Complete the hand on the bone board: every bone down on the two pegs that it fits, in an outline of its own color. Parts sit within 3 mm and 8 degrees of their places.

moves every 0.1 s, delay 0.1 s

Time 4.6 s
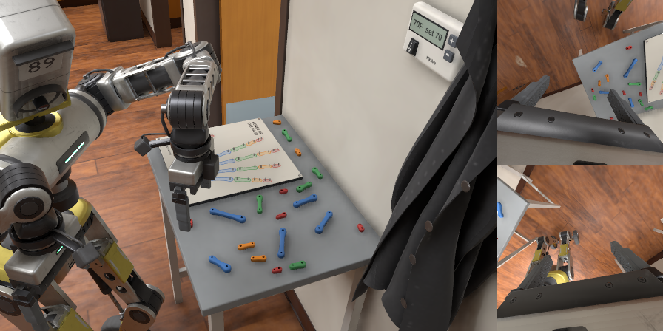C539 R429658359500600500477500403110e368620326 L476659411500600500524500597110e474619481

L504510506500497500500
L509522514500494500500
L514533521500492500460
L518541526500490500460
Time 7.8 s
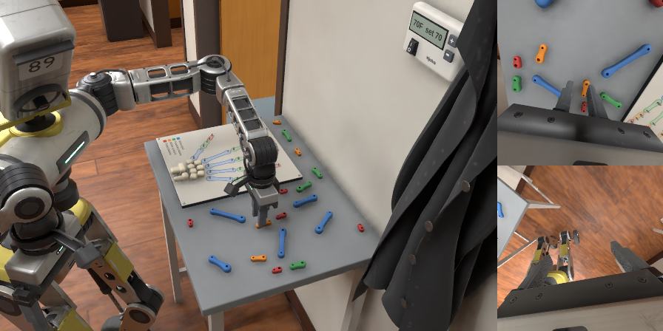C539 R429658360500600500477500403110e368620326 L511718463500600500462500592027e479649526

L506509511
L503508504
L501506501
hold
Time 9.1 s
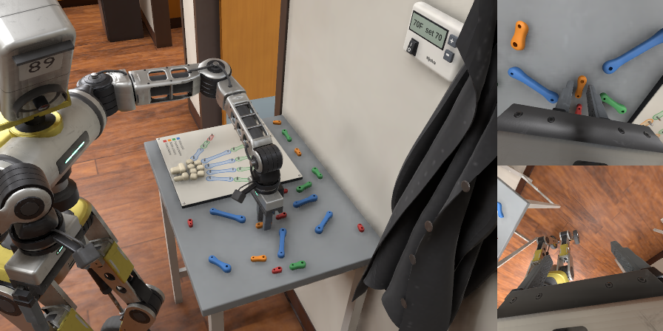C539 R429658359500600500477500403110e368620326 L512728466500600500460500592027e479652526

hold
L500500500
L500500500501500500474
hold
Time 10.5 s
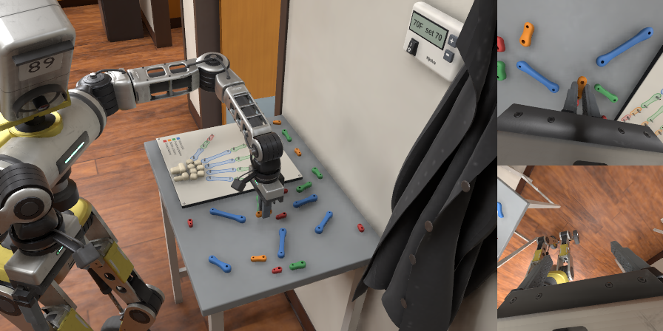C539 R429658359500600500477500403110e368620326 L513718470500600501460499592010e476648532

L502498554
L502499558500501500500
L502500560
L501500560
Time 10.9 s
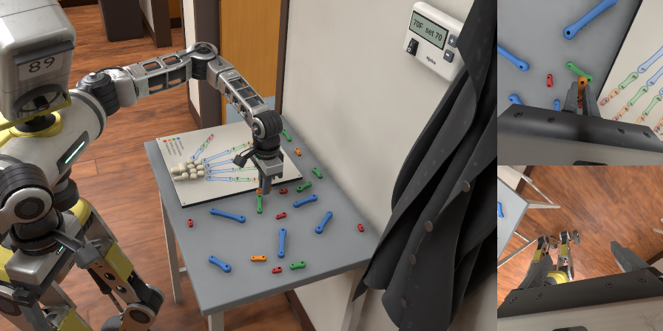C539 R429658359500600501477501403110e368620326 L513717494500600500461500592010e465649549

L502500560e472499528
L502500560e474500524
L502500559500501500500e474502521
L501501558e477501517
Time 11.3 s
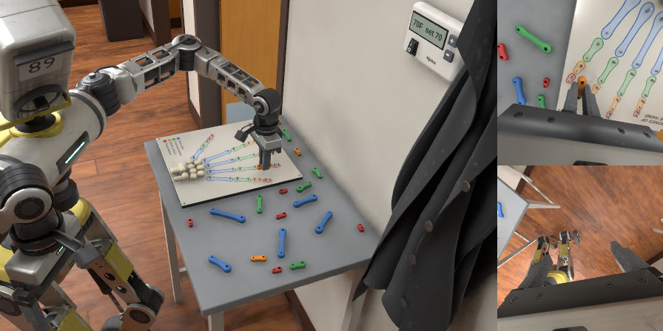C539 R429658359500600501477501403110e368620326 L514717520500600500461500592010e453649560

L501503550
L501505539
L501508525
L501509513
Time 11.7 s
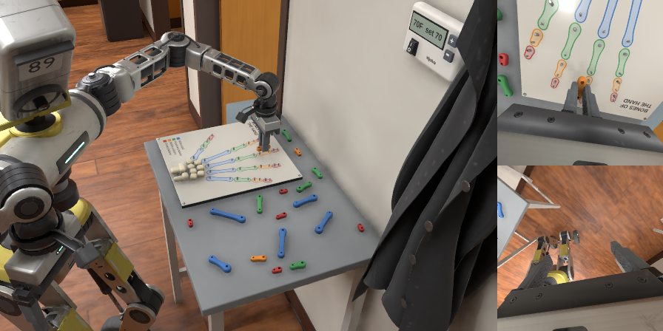C539 R429658359500600500477500403110e368620326 L514719540500600500462500592010e447650564

L500508504
L500506501
hold
hold
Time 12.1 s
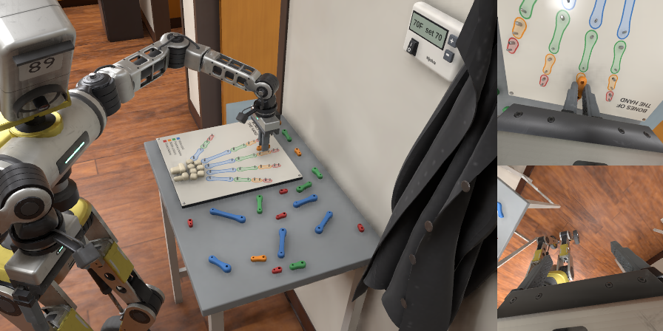C539 R429658359500600500477500403110e368620326 L514722542500600500462500592010e447650564

L500500499
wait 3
L501501500
L502502500
L501504499
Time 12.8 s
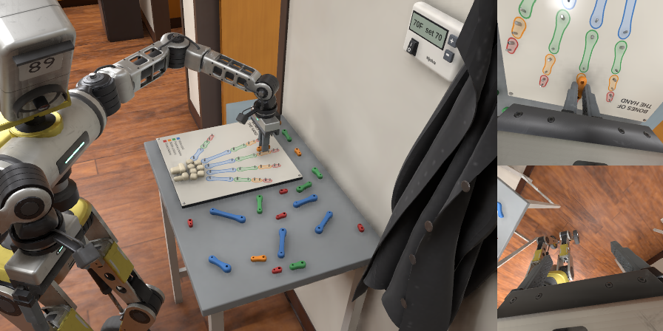C539 R429658359500600500477500403110e368620326 L514722542500600500462500592010e448651564

L500505499
L500505500
L500505500
L500506500
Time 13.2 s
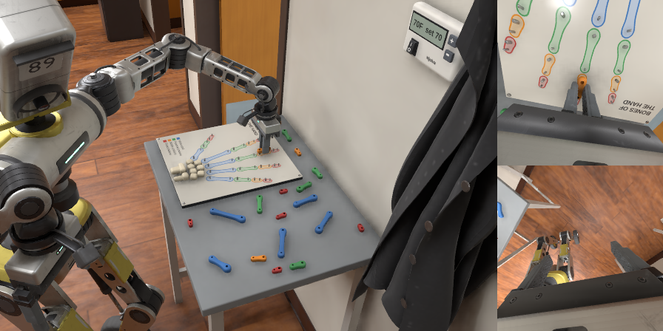C539 R429658359500600500477500403110e368620326 L514724542500600500462500592010e448651563

L500505500
hold
hold
L500501500500500500512
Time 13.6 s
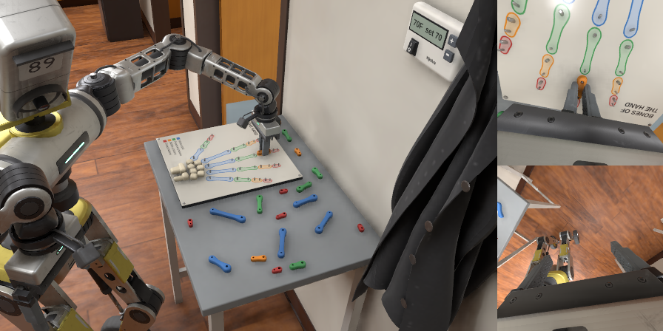C539 R429658359500600500477500403110e368620326 L514726542500600500462500592010e448651563

hold
hold
hold
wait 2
L500490500
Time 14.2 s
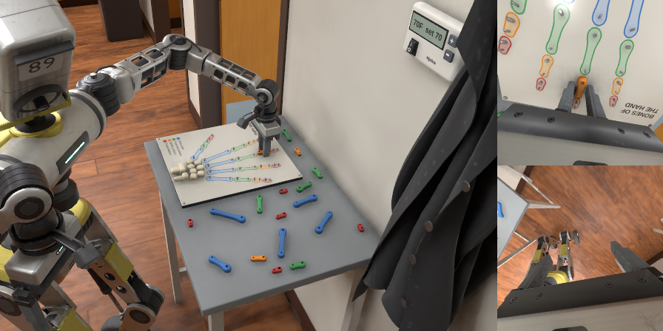C539 R429658359500600500477500403110e368620326 L514726542500600500462500592022e448651563

L501480499
L503480496500499500500
L506486491500498500500
L516491478500496500500
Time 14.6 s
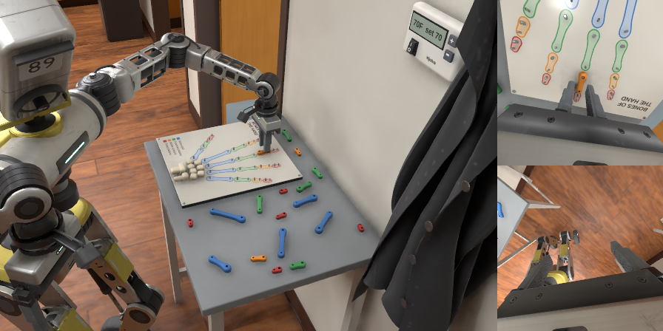C539 R429658359500600500477500403110e368620326 L515719541500600500461500592022e449650563

L525495467500494500504
L531499459500492500500
L533500455500491500500
L533500454500491500500
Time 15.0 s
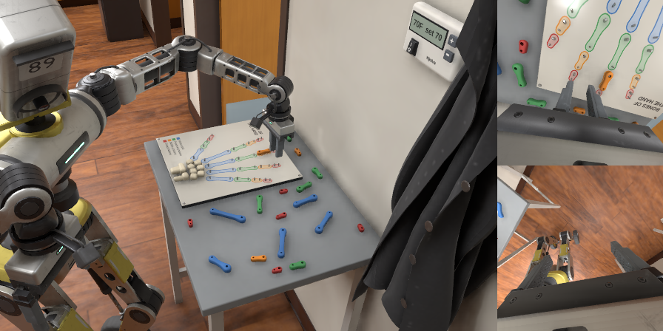C539 R429658359500600500477500403110e368620326 L527717526500600500452500588026e463649551

L532500456500491500500e533500457
L529502461500492499500e527499459
L523504469500494499500
L514507481500496500500
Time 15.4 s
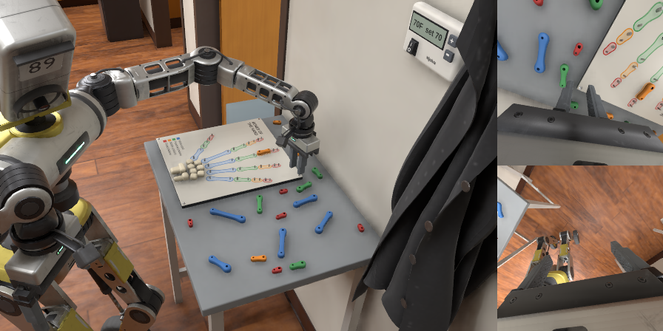C539 R429658359500600500477500403110e368620326 L540718508500600500441500581026e475650533

L507509491
L503508497
L501506499
hold
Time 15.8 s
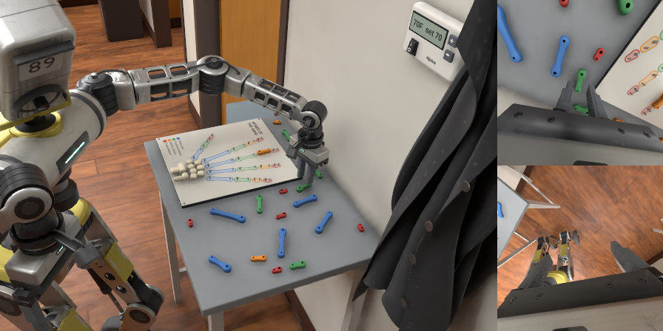C539 R429658359500600500477500403110e368620326 L543721504499600500439499579026e477652530

hold
hold
hold
L500507500
L500513500
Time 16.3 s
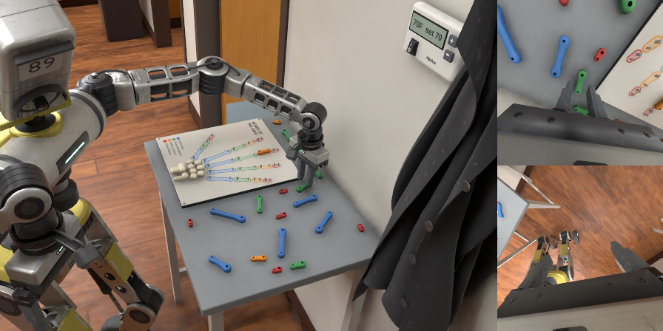C539 R429658359500600500477500403110e368620326 L543722504500600500439500580026e477653529

L500515500
L500513500
L500509500500500499500
L500504500
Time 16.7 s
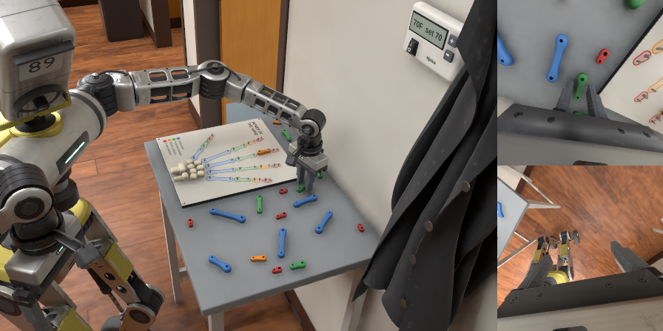C539 R429658359500600500477500403110e368620326 L543728504500600500439500579026e477655529

hold
hold
L500500500500500500474
hold
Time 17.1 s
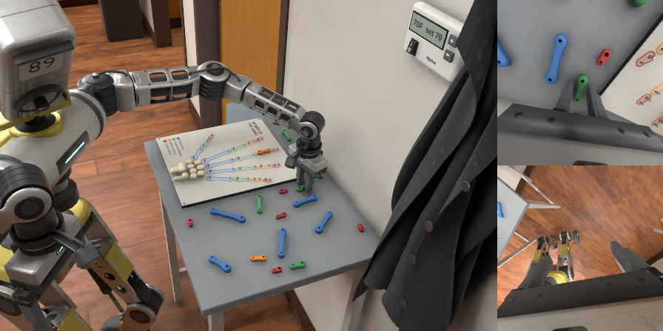C539 R429658359500600500477500403110e368620326 L543728504500600500439500579017e477655529

hold
hold
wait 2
L500487500
L499475501
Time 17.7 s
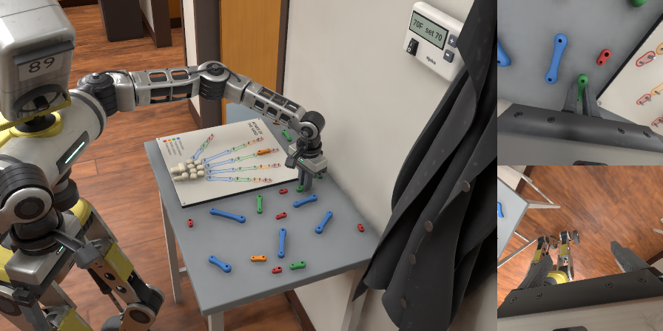C539 R429658359500600500477500403110e368620326 L543727504500600500439500579010e477654529

L496474504
L490481509
L479488520
L467494531500501501500
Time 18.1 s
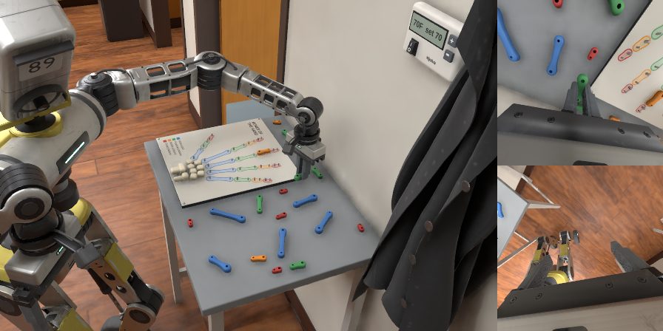C539 R430658359500600501477500403110e368620326 L538718508501600500439500580010e473649538

L459498539
L455499542500502500500
L453500543
L453500543500502501500
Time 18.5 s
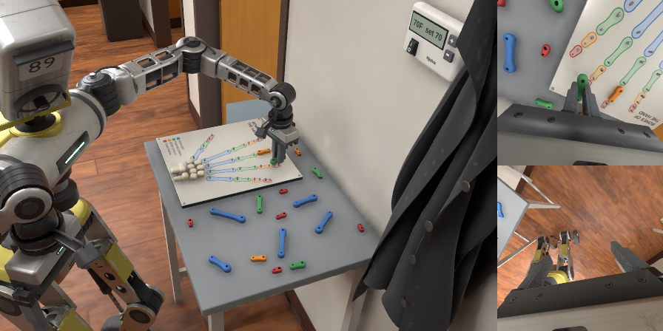C539 R429658359500600501477501403110e368620326 L519717526501600500441500581010e455649558

L454501543
L456501541500502501500
L461502535
L469505529
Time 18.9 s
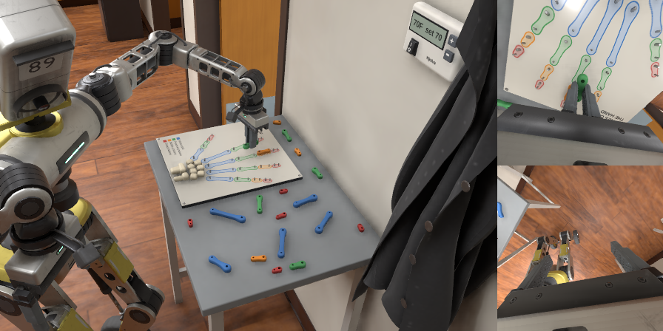C539 R429658360500600501477500403110e368620326 L500717543501600500443500582010e433651570

L481508518
L491509509500501500500
L497508503
L499506501500500500500
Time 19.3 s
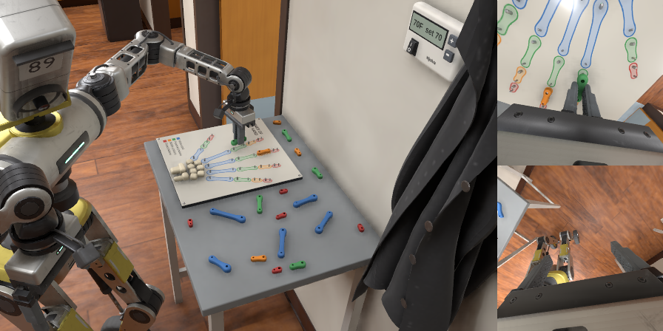C539 R429658359500600500477500403110e368620326 L494721548500600500444500583010e427652572

L500504500
hold
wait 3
L501501500
L501503500
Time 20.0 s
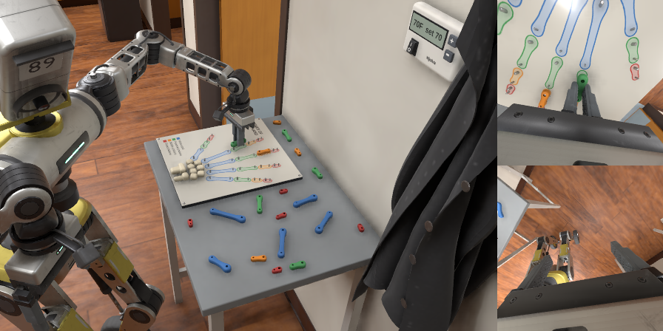C539 R429658359500600500477500403110e368620326 L494722549500600500444500583010e428652572

L500505500
L500506500
L500506500
L500505500
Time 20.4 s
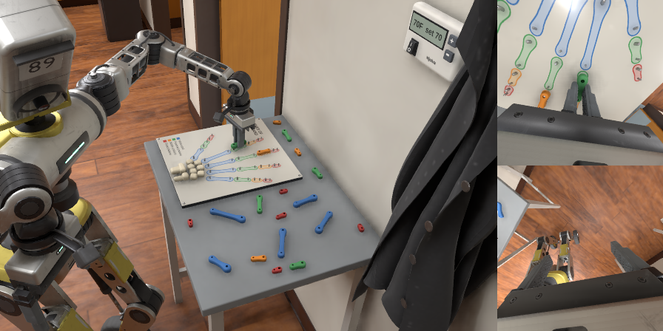C539 R429658359500600500477500403110e368620326 L494724548500600500444500583010e428652572

L500504500
L500503500
hold
hold
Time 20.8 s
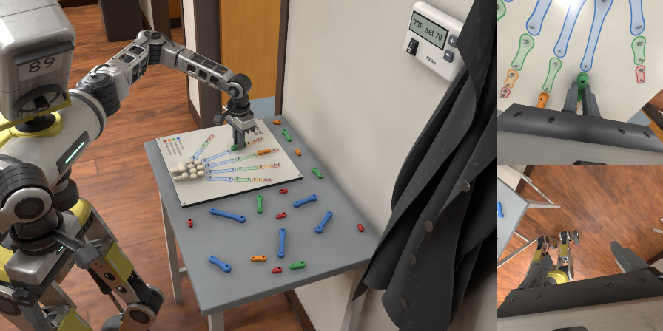C539 R429658359500600500477500403110e368620326 L494725549500600500444500583010e428652572

L500501500500500500512
hold
hold
hold
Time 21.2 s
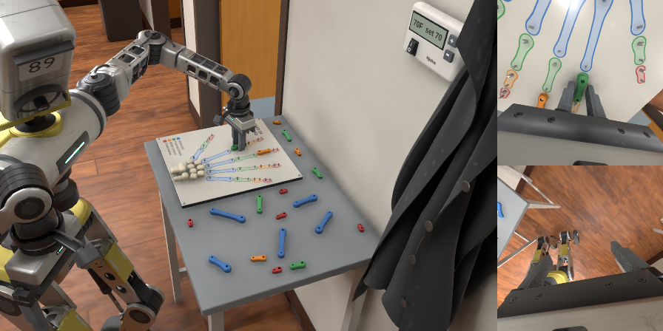C539 R429658359500600500477500403110e368620326 L494726549500600500444500583022e428652572

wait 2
L500490500
L500480499
L503480496
L508486491
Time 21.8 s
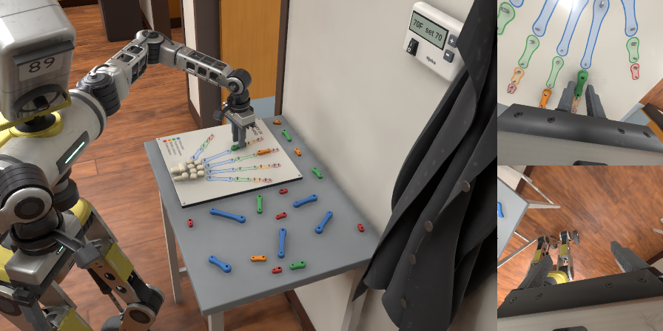C539 R429658359500600500477500403110e368620326 L495719548500600500444500583022e428652572

L518491478500501500500
L527495466500502501500
Re499500500 L533499457500502501500e546493480
L537500453500502500500e547491475
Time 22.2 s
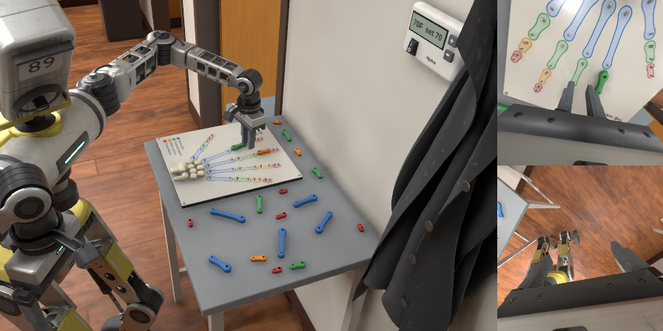C539 R429658359500600500477500403110e368620326 L505717534499600500446500584022e442650567

L538499453500502499500e547493470
L537500452500502500500e544496466
L537500452500502500500e544497460
L538500452500502499500
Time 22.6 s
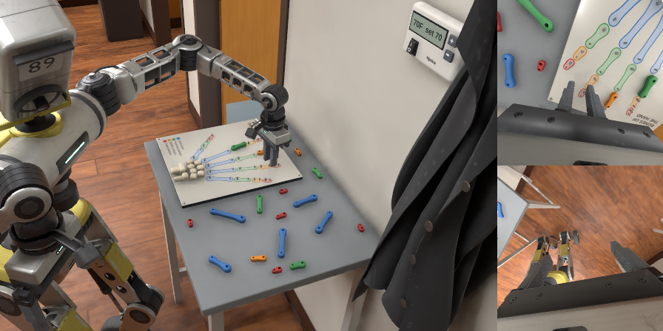C539 R429658359500600500477500403110e368620326 L522717514499600500448499585022e463648551

L538500453500502499500
L536501455500503500500
L531502460
L525504468500501499500
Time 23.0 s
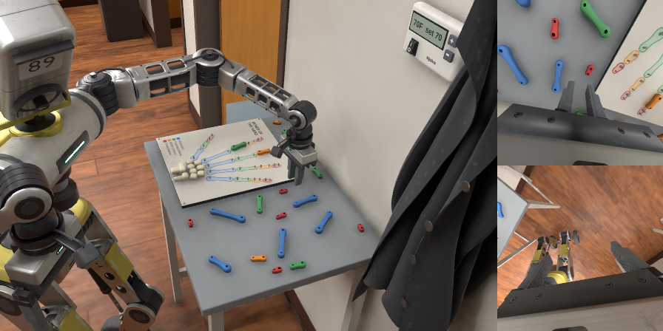C539 R429658359500600500477500403110e368620326 L538717494499600500451499587022e477650530

L515507480500501499500
L508509491
L503508498
L501506500
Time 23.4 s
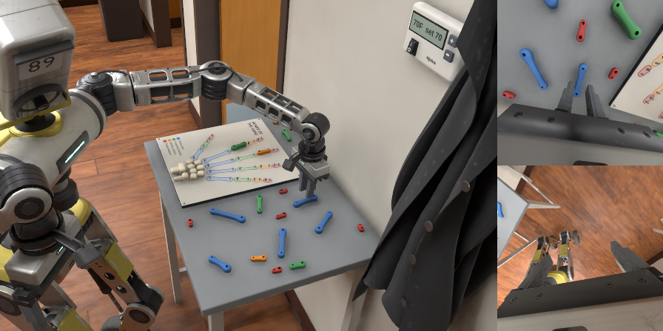C539 R429658359500600500477500403110e368620326 L542721489500600500452500587022e480652522

hold
L500501500
hold
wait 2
L500507500
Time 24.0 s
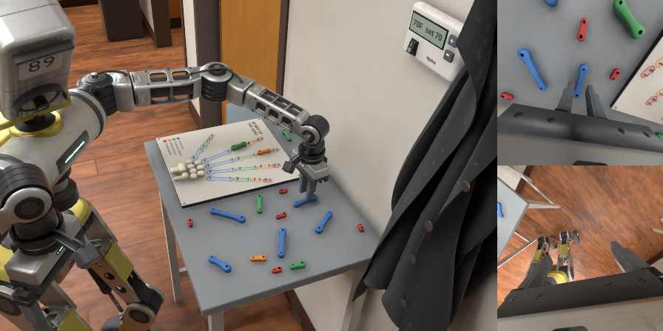C539 R429658359500600500477500403110e368620326 L542721489500600500452500588022e480652522

L500513500
L500516500
L500513500
L500509500
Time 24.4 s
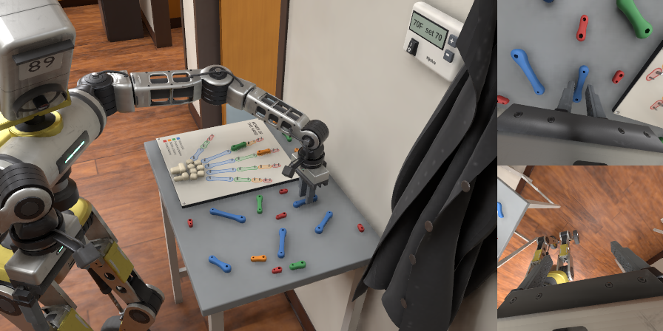C539 R429658359500600500477500403110e368620326 L542727489500600500452500587022e480655521

hold
L500501500
L500500500499500500478
hold
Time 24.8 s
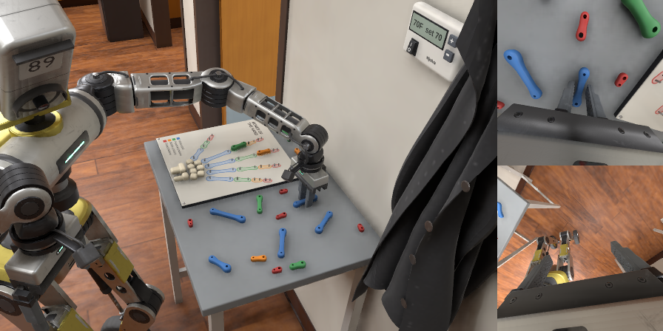C539 R429658359500600500477500403110e368620326 L542728489500600500452500588020e480656521

L500500500500500500500
hold
hold
hold
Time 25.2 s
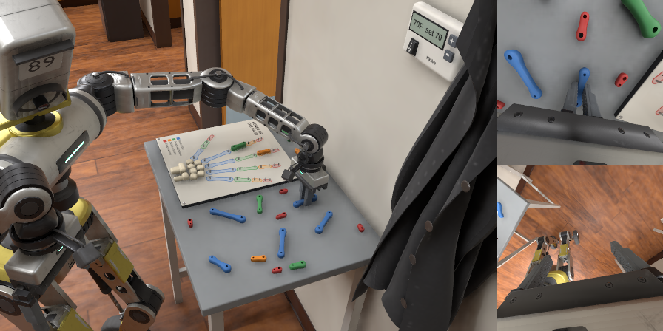C539 R429658359500600500477500403110e368620326 L542728489500600500452500588011e480656521

L500487500
L499475500500499500500
L497474501500496500500
L492481504500490500500
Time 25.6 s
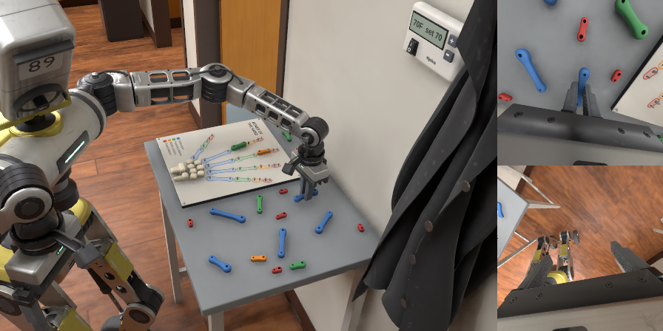C539 R429658359500600500477500403110e368620326 L542720489500600500449500586011e480652523

L481488508500477500500
Re500500501 L470494511500464500500e486488532
L463498513500455500500e483489535
L460499514499450501500
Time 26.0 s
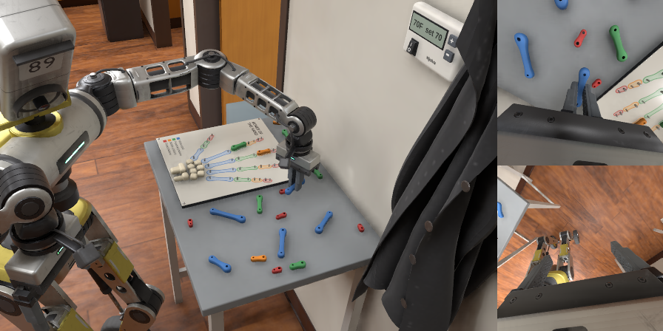C539 R429658359500600500476500403110e367620326 L530717493501600500415501552011e474647536

L459500515499449501500
L458501515500449501500
L458500515500449501500
L459500515500448501500
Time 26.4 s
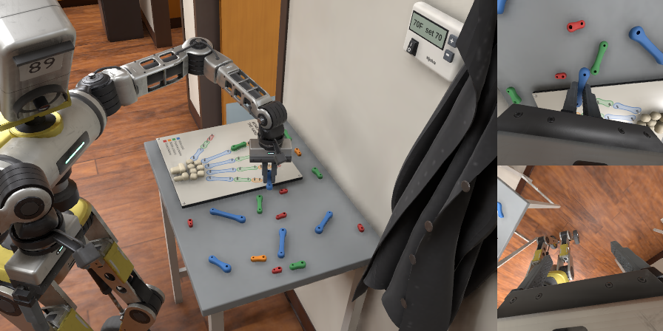C539 R429658359500600500477500403110e367620326 L512717499500600500402500479011e463647551

L459500515500448500500e472499527
L459500514500449500500
L459500514500449501500
L460501514500451501500
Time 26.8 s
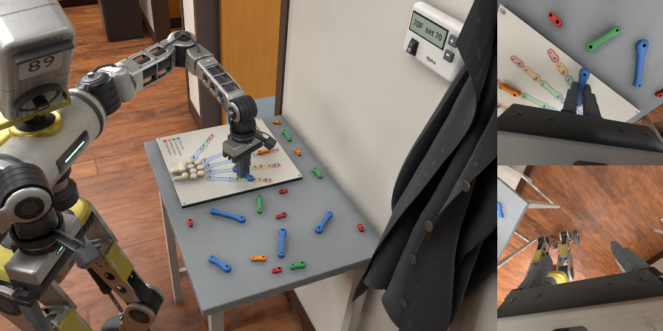C539 R429658359500600500477500403110e367620326 L494717506501600500445500417011e450648562

L466502512500457501500
L473505510500466501500
L483508506500478500500
L491509503500489500500
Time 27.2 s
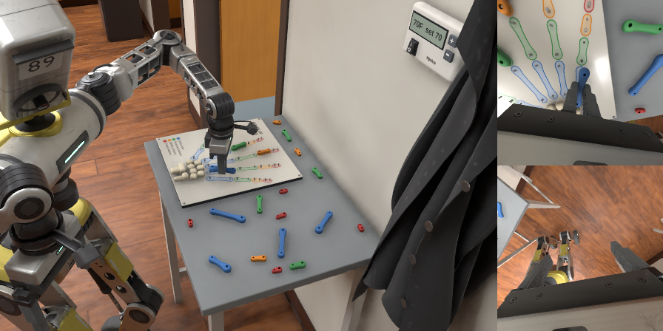C539 R429658359500600500477500403110e367620326 L482719510501600500493500400011e440650568

L497508501500496501500
L500506500
L501503500
L500501500
